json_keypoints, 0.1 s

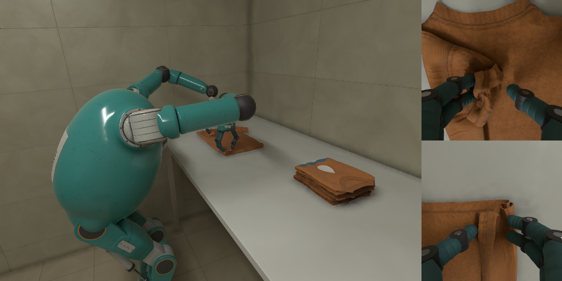R 491 28 32, 0 0 -100, -100 0 0, 37, tips 0 -28 145, 12 27 146, -12 27 147. L 547 319 33, 0 0 -100, 98 -21 0, 38, tips 0 28 145, 12 -26 147, -12 -27 147. Base. Camera -21 -993 490, 36 87 -34, 91 -40 -5
{"right": {"points": [490.7, 28.5, 152.2, 519.3, 28.2, 32.2, 462.0, 28.3, 32.2], "thumb": [0.0, -27.6, 145.4], "index": [11.5, 26.8, 146.3], "middle": [-11.5, 26.9, 146.7]}, "left": {"points": [547.0, 318.2, 152.6, 574.7, 312.6, 32.5, 518.4, 324.7, 32.7], "thumb": [0.0, 28.1, 145.5], "index": [11.5, -26.5, 146.7], "middle": [-11.5, -26.6, 146.6]}, "base": [0.0, 0.0, 0.000]}

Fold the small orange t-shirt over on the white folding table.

{"right": {"points": [492.3, 28.4, 152.3, 520.9, 28.0, 32.3, 463.7, 28.1, 32.3], "thumb": [0.0, -27.3, 145.3], "index": [11.5, 27.4, 146.2], "middle": [-11.5, 27.4, 146.5]}, "left": {"points": [547.8, 317.5, 152.6, 575.8, 311.8, 32.5, 519.1, 324.0, 32.7], "thumb": [0.0, 28.0, 145.5], "index": [11.5, -26.1, 146.3], "middle": [-11.5, -26.9, 146.6]}, "base": [0.0, -0.1, 0.000]}
